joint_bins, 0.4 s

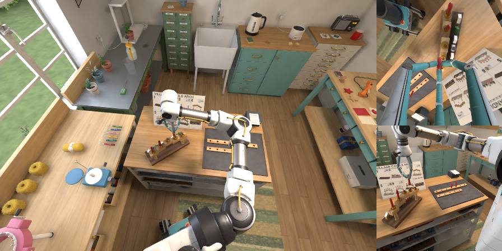R joints 83 41 -73 106 87 -103 78, 584 -161 305, 0 0 -100, 97 -25 0, 10, tips 0 -11 200, 10 6 200, -10 6 200. Torso joints 477. Base. Camera 55 -24 1174, 51 -23 -83, -40 -91 1

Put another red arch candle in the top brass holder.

126 118 122 122 123 134 132 0 128 128 128 128 128 128 128 128 128 128 128 128 128
